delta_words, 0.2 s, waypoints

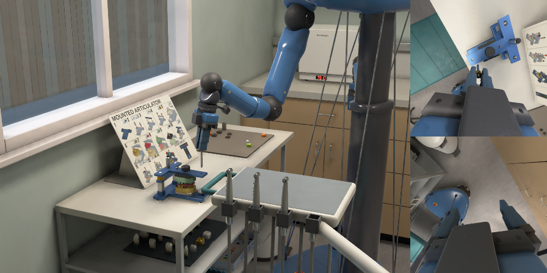R 771 650 2658, 0 100 0, 82 0 57, 94. L -19 571 1774, -16 98 -9, -47 0 88, 14. Base. Camera 1563, 0 29 96, 100 1 0

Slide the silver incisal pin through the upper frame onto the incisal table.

R right 0 L left 2 up 1 near 20 tipaway 1 ccw 4 close 5 B500500500
